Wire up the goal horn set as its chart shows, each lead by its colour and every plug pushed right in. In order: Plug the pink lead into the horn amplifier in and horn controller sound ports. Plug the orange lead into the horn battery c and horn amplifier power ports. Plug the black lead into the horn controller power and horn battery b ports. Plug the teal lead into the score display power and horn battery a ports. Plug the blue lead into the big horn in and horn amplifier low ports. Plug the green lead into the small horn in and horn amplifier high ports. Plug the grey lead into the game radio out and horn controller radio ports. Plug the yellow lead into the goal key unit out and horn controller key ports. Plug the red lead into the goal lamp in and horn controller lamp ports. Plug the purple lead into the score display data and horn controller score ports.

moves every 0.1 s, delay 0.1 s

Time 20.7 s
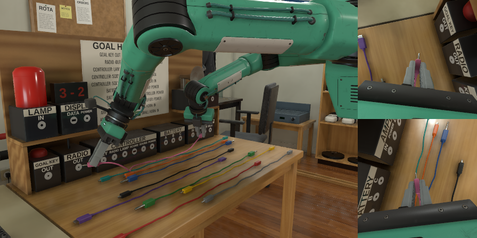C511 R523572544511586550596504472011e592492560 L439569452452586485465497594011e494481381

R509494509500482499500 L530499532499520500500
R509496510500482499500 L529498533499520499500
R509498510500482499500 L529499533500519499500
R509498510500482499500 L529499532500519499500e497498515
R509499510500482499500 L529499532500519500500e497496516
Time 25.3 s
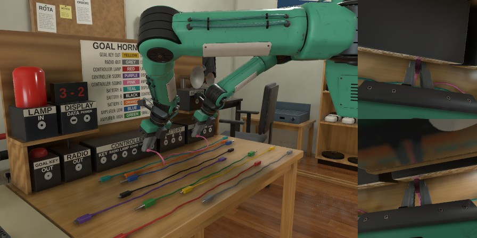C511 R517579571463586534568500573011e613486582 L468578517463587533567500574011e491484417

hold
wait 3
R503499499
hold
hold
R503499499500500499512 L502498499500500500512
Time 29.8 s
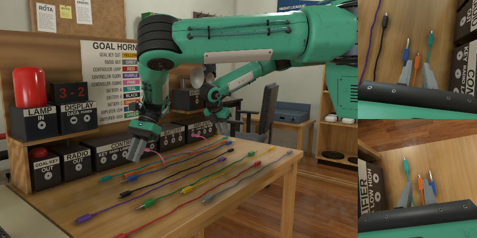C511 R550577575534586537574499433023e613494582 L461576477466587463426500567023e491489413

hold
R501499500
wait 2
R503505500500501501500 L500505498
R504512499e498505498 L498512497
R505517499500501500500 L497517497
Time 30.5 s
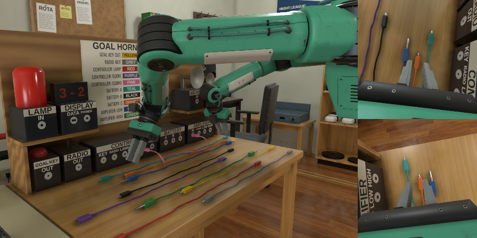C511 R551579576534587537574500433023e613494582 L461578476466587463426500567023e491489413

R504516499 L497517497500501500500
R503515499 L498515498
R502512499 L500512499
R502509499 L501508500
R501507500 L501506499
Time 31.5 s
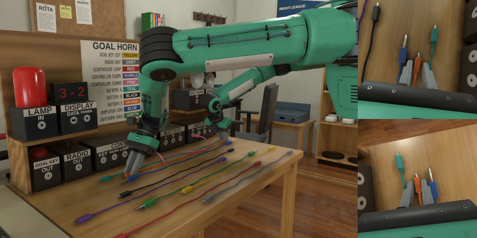C511 R552588575534587537573500432011e612499580 L459587476466587463427500568012e492495415

hold
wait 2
R501492498500499500500 L504491501500501500500e500494502
R500485496500498500500 L507481503500503500500e499489502
R498480495500495501500 L512472508500506500500
R498482495500491501500 L516469511501509500500
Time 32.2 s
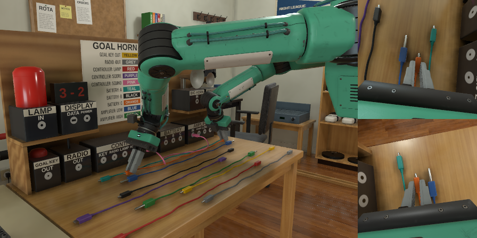C511 R551585575534586537574500433011e612497581 L460584476465587464428500569011e491492415

R497485495500486501500 L519470516501514500500
R497490495500484501500 L521474520501517500500
R496492496500483501500 L522480524501518500500
R496493496499482502500 L523486526502518500500
R495493496499482502500 L525492528502519499500
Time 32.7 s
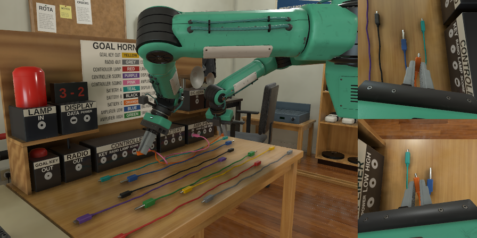C511 R549579572522587544588501453011e614491582 L470571485457587475447498585011e491484414

R495493496500482502500 L526496529501519499500
R496494495500482502500 L526498530502519500500
R496494495500482502500 L526500530502519500500
R496493496500482501500 L527500529502519500500e503498519
R495493495500482501500 L527499529502519500500
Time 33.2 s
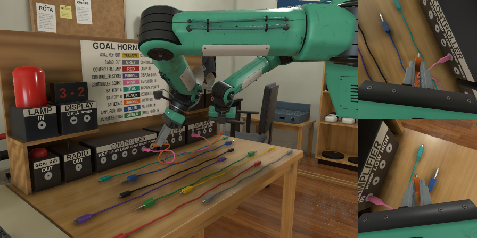C511 R546576570504588548599504484011e617487585 L482569500452588494479495598011e492483420

R495494495500482502500 L527498529502519500500
R495493495499482502500 L527499530502519499500
R496493496499482501500e508491505 L527500530502519500500
R495493498500482501500e507491504 L526500530502519500500
R494494500500482502500e507492504 L527499530502519500500
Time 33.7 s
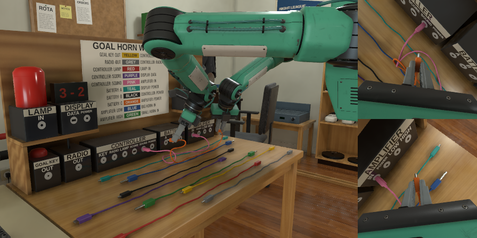C511 R543573568487588546598506517011e621483587 L496569516453587513513492599011e493482429

R494496501500482502500e509496505 L527500529501519500500
R492496503500482502500 L526498530502519500500
R493500504500482502500 L525501529502519499500
R491502505500482502500 L519502531502518499500
R489505506500482501500 L512505532501517500500
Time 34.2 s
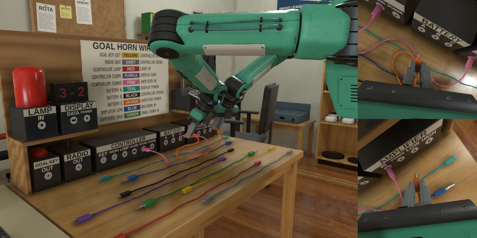C511 R539571569470587539588509547011e626480590 L510569531461587531546490588011e496482438

R487508508500483501500 L502510532501515500500
R486510509499485502500 L495513531501512500500
R486510509499488502500 L492513525501508500500
R488508508500491501500 L493511518501505500500
R493504504501495500500 L496506509
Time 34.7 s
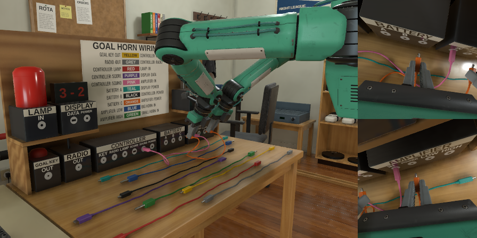C511 R532576573458586528571511570011e629482592 L510574548469586540566489575011e499486447

R498500500500498500500
hold
hold
L500499499
hold
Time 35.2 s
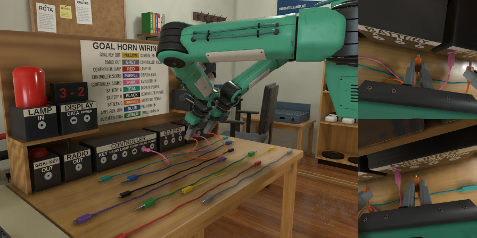C511 R530577574457586526567512573011e628483591 L509576550470586541567488573011e500488448

L499500499
R500500498 L499500498
hold
hold
hold
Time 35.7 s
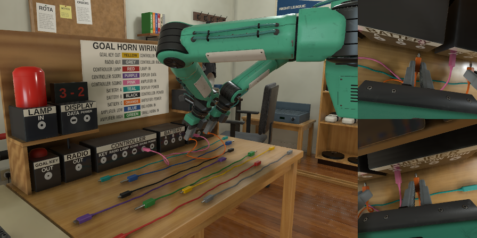C511 R530577574457586526567511573011e628483591 L509576550470586541567488573011e499488448

R497501502 L499500503
R494503504 L496502506
R494504504 L495503506
R496503503 L496503504
R497502503 L497502502
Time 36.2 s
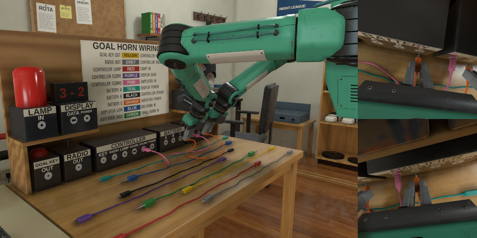C511 R528579576457586526567511573011e627484591 L507577552470586541567488573011e500489449

R497501503 L497501502
R498500502 L498500502
R498499502 L498499502
R497499502 L497499502
R497499503 L497499503
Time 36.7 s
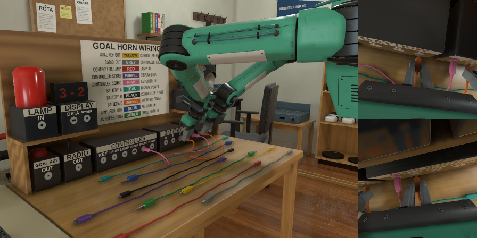C511 R527579577457586526567511573011e626485590 L506578553470586541567488573011e501490450

hold
R498499502501500501500
hold
hold
R496499504 L496499503
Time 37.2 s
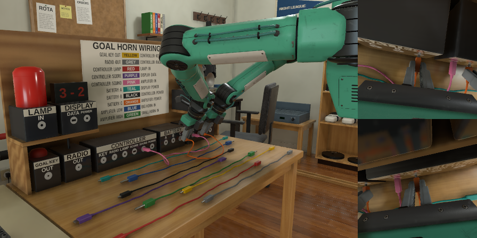C511 R526579577457586526567511573011e626485590 L505578553470586541567488574011e501490450

R494499506 L494499505
R492499507 L492499507
R490499509 L491499508
L492499508
hold
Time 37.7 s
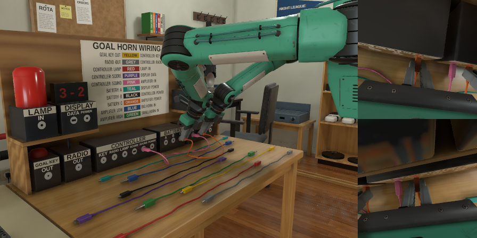C511 R525579578458587526567511573011e625486589 L504578554470587540567489574011e501490451

R496499503 L497499503
R499499501 L500499500
R501499499 L501499499
R501499499 L502499498
R501499499
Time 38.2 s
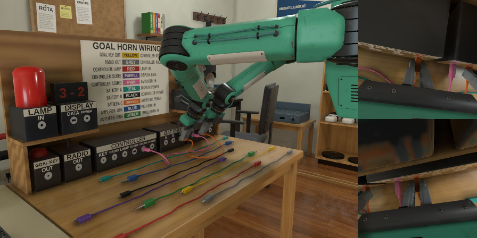C511 R525579578457586526567511573011e625485590 L504578554470586541567488573011e501490451

hold
hold
R501499499500500500512 L502499499500500500512
hold
hold
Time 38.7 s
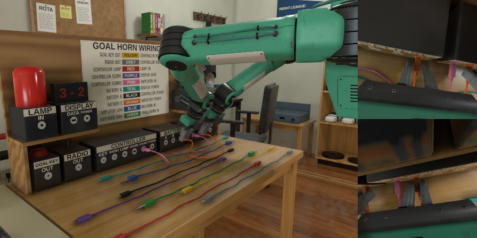C511 R525579578457586526567511573022e625485590 L504578554470586541567488573023e501490450

hold
R504495497 L503495496
R509488492 L508488491
R515482486500502500500 L514481482500499500500
R520479480500504500500e505485502 L518479474500497500500
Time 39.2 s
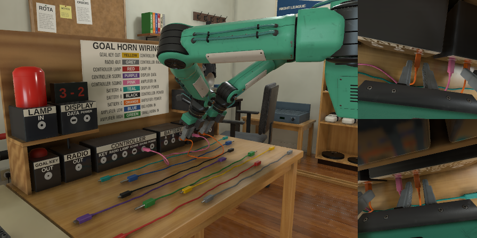C511 R528577576457586526567511573023e627484591 L507575552470586541567488574023e500488449

R521481478500508499500e501488500 L516482465500494500500
R520486478500512499500e495493497 L510488459499490500500
R518492480500516498500e492499496 L500493455499486500500
R515496483501517498500e488502494 L491497454498483500500
R512499485500518498500e485504492 L483499453498481500500
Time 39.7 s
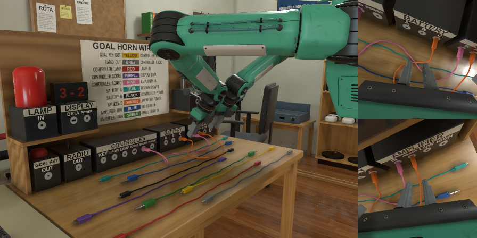C511 R537569566464587534581510558023e628479591 L511568532463586535554489584023e496483438

R509500487500518499500 L479499454498480500500
R508500487500519498500 L477499454498480500500e494497473
R508499487501519498500 L476499455498480500500
R507499486501518498500 L476499456498481501500
R508500486500518499500 L477500455498481500500
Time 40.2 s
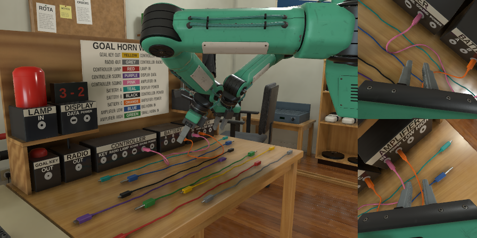C511 R542570559480587544595507529023e619480586 L499568509455587518522491597023e492481423

R507499486500519499500 L478499455498481500500
R507499487500519499500 L478499455498480500500
R507500487500518498500 L478499456498480501500
R507501487500518498500 L477498456498480501500e500498473
R507503487500518498500 L478498456498481500500e501496473
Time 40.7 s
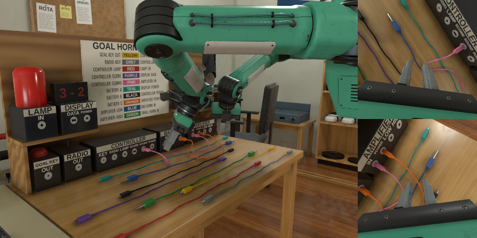C511 R545570552498588548600505496023e612484581 L487569486452588499487494599023e491482407

R507505487500518499500 L478498456498481500500
R507505487500518499500 L479499456498481500500
R507506488500518499500 L479499456498481501500
R507506489500518498500 L479500457498481501500
R507507489500518498500 L479503458498480500500
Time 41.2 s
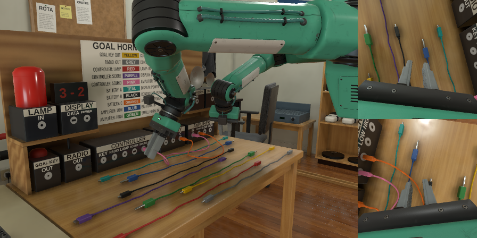C511 R548573546516587546593502464023e606489576 L475569463456587480454497589023e492482391

R507507488500518499500 L481508460498481500500
R506507488500518499500 L482512463498482501500
R506506490500516499500 L486514469498485500500e503505492
R505504492500513499500 L489512476499488500500e500504496
R504503494500509499500 L494508485499493501500
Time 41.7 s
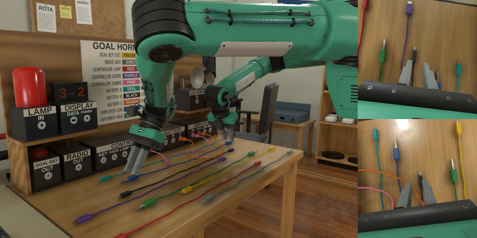C511 R550577540531587539578500437023e602496572 L465575444465587465429500571023e494484382

L498503493499497501500
R502500499 L501500499500499500500
hold
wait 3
R502498501 L502498500
L503498501
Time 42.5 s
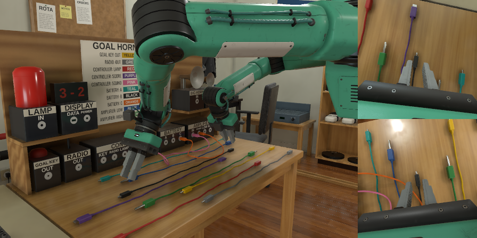C511 R551577539534587537574500433023e601497571 L463576442467587463426500567023e494485381

hold
hold
hold
R503506502 L500505497500499500500
R504512504 L499512495500498500500
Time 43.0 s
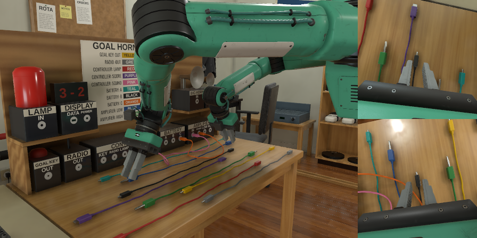C511 R551577539534587537574500433023e602497571 L464576442467587463426500567023e494485381

R505516505 L498516495500498500500
R504516504 L498516496500498501500
R504515502 L500514497
R503512501 L501512498
R502509500 L501508500
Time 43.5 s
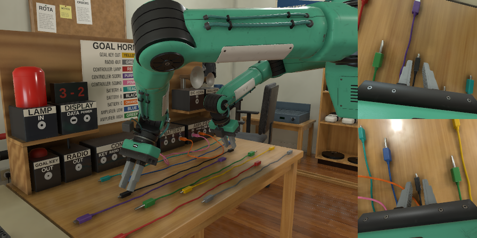C511 R552585541534586537574500433023e603501572 L463584440468587462423500564023e494488382

R501507500 L501506500
R501504500 L501503500
R501501500
R501499500500500500477 L501500500500500500477
hold
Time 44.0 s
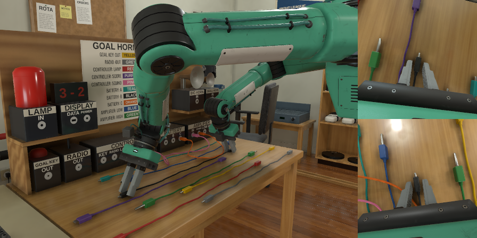C511 R553588541534587537574500433023e602503571 L463587440467587462424499564023e494490383

R501500500
L502500499
hold
hold
R500492499500499501500 L504491501500501499500
R498483498500498501500 L506481504500503499500
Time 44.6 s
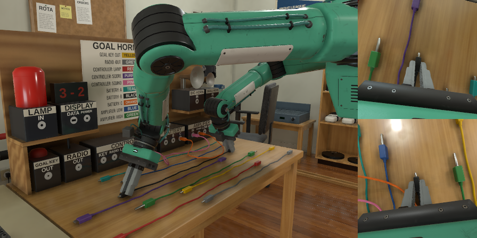C511 R553588541534586537574499433011e602503571 L462587440467586462424499564011e494490383

R495477497500494501500 L506473509501506500500
R493478497500490501500 L508471514501510500500
R489481497500487501500 L508473519501514500500e499487501
R487484498500484502500 L509476523501517500500e499487504
R486486499500482502500 L509481526502518500500
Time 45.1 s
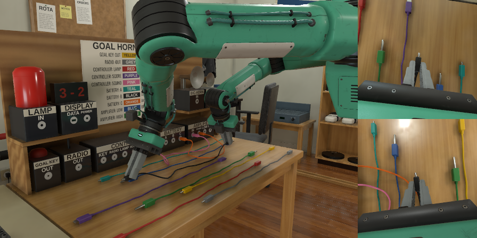C511 R549579539527587541582501443011e601497571 L465576445463587468434499575011e494485381

R486487499500481502500 L510484528502519500500
R485487499500482502500 L511489529502519500500
R484487499500482502500 L511493531502519500500
R484489499499482502500 L511497532502519500500
R483491499500482502500 L512498532503520500500
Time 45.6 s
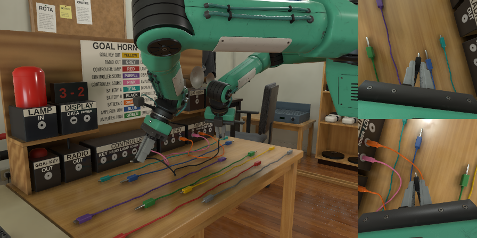C511 R541572539510588547596504473011e600489570 L470569460454588485462496592011e494482384

R483495499500481502500 L513499533503520500500
R482497497500481503500 L513499532502519500500e497497515
R481498498499482503500 L512500532502519500500
R481499498499482502500 L512499533502519500500
R481499498500482502500 L513499533502519500500
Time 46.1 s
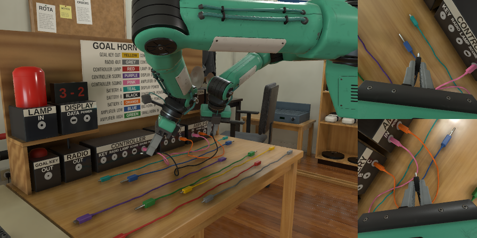C511 R531570538491588547600507506011e599486570 L476569477452588505497492600011e492481391

R480499497500481502500 L513499533502519500500
R481499498500482502500 L513499532503519500500
R481499498500482502500 L513499532503519500500
R481499499500482503500 L513499532502519500500e499499518
R480500500499481503500 L511499533502520500500e499497520
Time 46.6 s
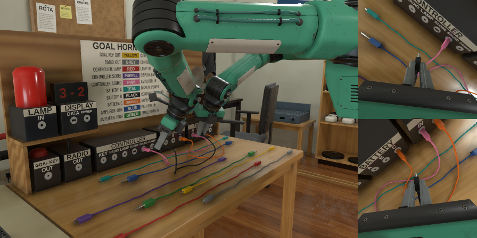C511 R520570537474587541592510538011e599485570 L482569494457587524530488595011e491481398

R481503503499482502500 L507502533502519500500
R480505505500482502500 L503505533502518500500
R479511507500484502500 L497511532502516500500
R477512510500486502500 L492513531502513500500
R480512510500489501500 L492513526501509500500
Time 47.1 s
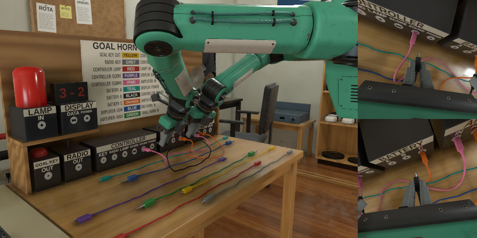C511 R509573539459586530575513565011e600486571 L484571511467586540559486579011e491481407

R485510507500493501500 L494511519501506500500
R492505504500496501500 L497505510
L500501503
hold
hold
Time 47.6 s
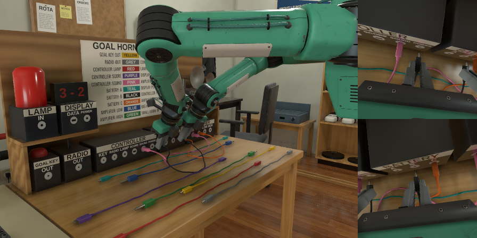C511 R501577542455586525567514573011e599490570 L481576520472585544567485573011e491484414

hold
R498502502 L498501503
R495504504 L496502506
R494504504 L495503506
R496502505 L496502504
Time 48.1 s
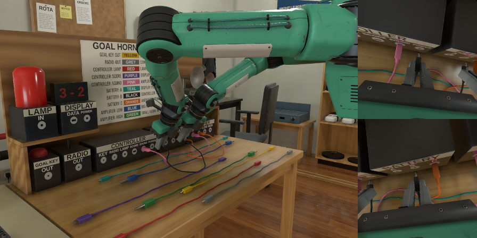C511 R500578543455586525567514573011e599491569 L480577521472585544567485573011e491485415

R498501503 L497501503
R498501503 L498501504
R498500503 L499500504
R498500503 L498500503
R498499503 L497500503
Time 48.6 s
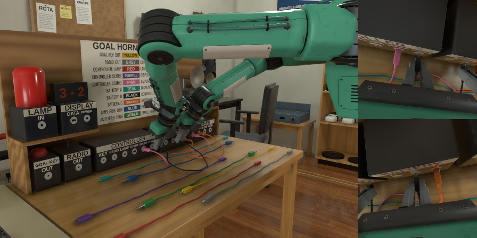C511 R498579545455586525567514573011e598492568 L478578523471585544567485573011e491486417

R498499503 L497500503
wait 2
L498500502
hold
R498499503
R496499505 L496499504
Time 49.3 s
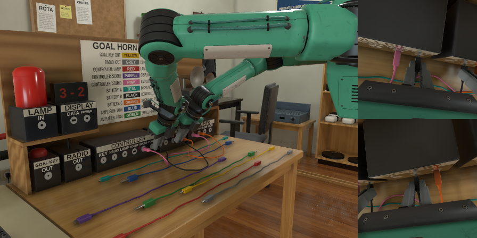C511 R498579545456586524567514573011e598493568 L478578523472585544567485573011e491486418

R495499506 L494499505
R493499508 L493499507e501498509
R491499509 L491499508
R492500509
R495499506
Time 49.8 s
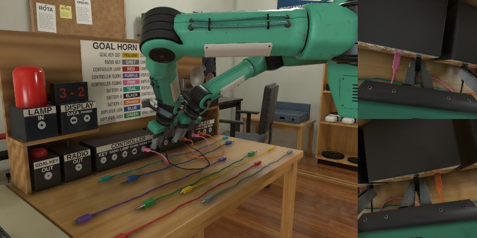C511 R496579546456587524567513573011e597493567 L477578524472586543567485573011e492485420

R497499504 L497499503
R500499501 L500499500
R502499500 L502499499
R503499499 L502499498
hold
